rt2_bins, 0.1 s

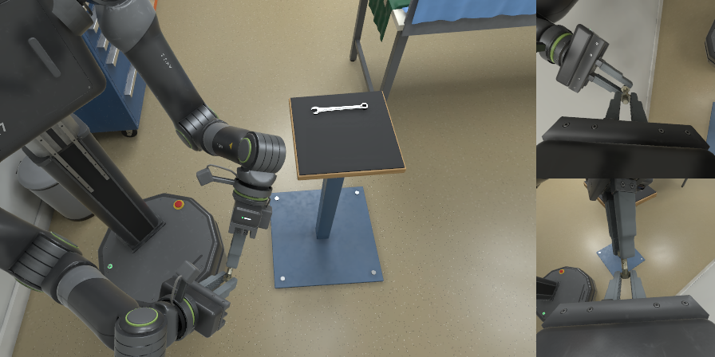R 548 32 157, -6 70 -72, 97 20 11, 16. L 536 70 188, 22 -69 -69, -54 50 -68, 16. Camera 751 -19 824, -38 35 -86, 74 67 -5

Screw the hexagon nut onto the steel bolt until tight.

0 128 128 128 128 128 128 254 128 128 128 139 101 99 255
